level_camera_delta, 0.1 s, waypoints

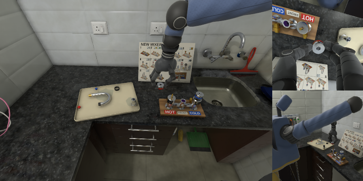R 145 451 517, -3 100 2, -99 -2 -11, 31, tips 0 -27 176, 15 27 178, -15 26 178. Base. Head -6 44. Camera 619, 0 70 72, 100 0 0

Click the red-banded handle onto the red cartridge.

R556478464499502499485t500518494i500487496m500485496 B500500500 E505501
